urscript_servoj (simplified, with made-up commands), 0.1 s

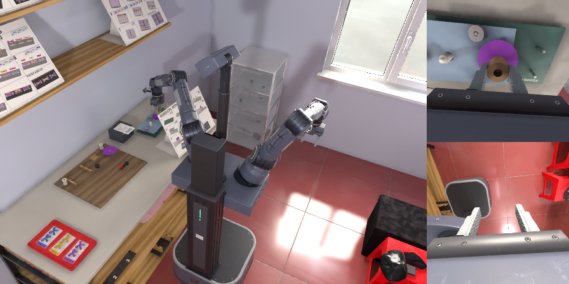R joints -16 -12 -29 112 -26 75 -6, 296 -365 306, 0 0 -100, -1 -100 0, 62. L joints 37 48 -34 60 17 60 31, 383 666 86, 0 0 -100, 100 8 0, 36. Torso joints 536. Base. Camera -1192 -511 1441, 69 33 -64, 46 -89 4
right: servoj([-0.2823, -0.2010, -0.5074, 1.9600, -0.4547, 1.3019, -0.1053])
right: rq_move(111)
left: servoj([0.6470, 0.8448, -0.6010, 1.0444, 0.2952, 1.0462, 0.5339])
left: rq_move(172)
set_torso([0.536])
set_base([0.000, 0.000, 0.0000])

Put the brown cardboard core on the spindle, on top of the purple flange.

right: servoj([-0.2822, -0.1999, -0.5078, 1.9595, -0.4543, 1.3016, -0.1056])
left: servoj([0.6586, 0.8704, -0.5930, 1.0424, 0.3025, 1.0225, 0.5305])
left: rq_move(195)
set_base([0.000, 0.000, -0.0001])
